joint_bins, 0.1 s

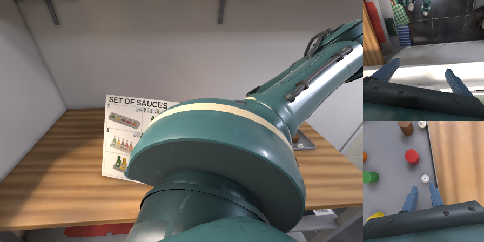R joints 63 138 -120 88 -87 49 111, -148 -691 922, -32 -13 -94, -35 94 -2, 28. L joints 135 35 -114 86 126 -97 46, 459 189 1254, 0 0 -100, 0 100 0, 110. Torso joints 455. Base. Head -76 36. Camera 51 -85 1398, 20 -78 -59, -97 -25 0

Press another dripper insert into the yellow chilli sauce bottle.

128 128 127 128 128 127 127 65 128 128 128 128 128 128 128 255 128 128 128 128 128 128
